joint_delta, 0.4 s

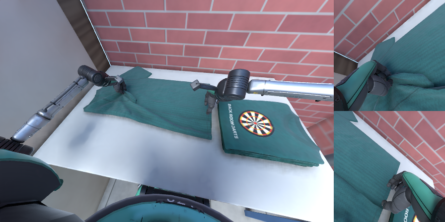R joints 103 47 -107 119 -127 69 -97, 483 -105 874, -8 1 -100, 100 -1 -8, 41, tips 15 19 124, 21 74 125, 4 75 125, -13 75 121, -28 77 109. L joints 27 55 -19 99 46 -63 20, 559 359 827, 1 0 -100, -100 0 -1, 0, tips 17 -48 119, 21 -60 125, 4 -55 123, -12 -54 122, -28 -56 109. Torso joints 230. Base. Head 10 45. Camera 140 14 1272, 59 12 -80, 17 -98 -2

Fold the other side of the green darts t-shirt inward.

R500500500500500500500501t500499500m500500500r500500500l500500500 L501503503506503495502500t504471482i499528488m501509496r500502500l500503500 B500500500
